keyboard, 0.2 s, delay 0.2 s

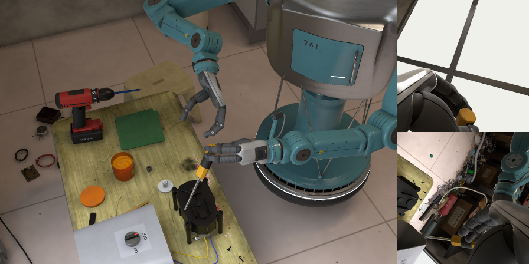R -32 958 876, -59 44 -68, 81 30 -50, 60, tips 15 9 125, 21 84 126, 5 85 126. L 8 945 782, -95 19 24, 30 55 78, 17, tips 15 -31 124, 20 -61 125, 4 -64 125. Camera 1314, -2 75 66, 100 3 0

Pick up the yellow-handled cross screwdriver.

R> d2 s12 k5 q2 j6 L> a12 r13 s5 i6 q1 l4 x15
